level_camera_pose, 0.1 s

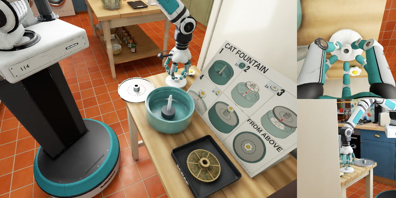R 154 515 689, 0 100 0, 59 0 81, 50, tips 0 -33 147, 31 -10 146, 19 26 147, -19 27 147, -31 -10 146. Base. Camera 573, 1 71 70, 100 -2 0
R539629422500600500559500581050t500500500i500500500m500500500r500500500l500500500 B500500500

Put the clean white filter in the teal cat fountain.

R539634422500600500559500581039t500505500i496502500m496495500r503496500l504502500
